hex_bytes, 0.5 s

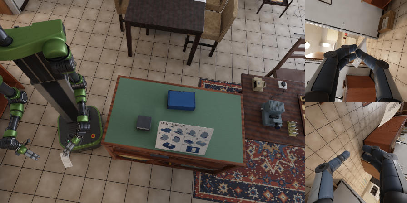R -772 1615 291, 64 69 -33, 62 -72 -31, 29, tips 0 -23 146, 12 23 147, -12 22 147. L -553 1592 315, -54 15 -83, -7 97 22, 0, tips 0 6 144, 12 -5 146, -12 -4 146. Base. Camera 1797, 5 90 43, 100 -5 0

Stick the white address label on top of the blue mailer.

7F8801809800800800C598008008008008008008008008007F7803807800800800FFF8008008008008008008008008001A2A847E2
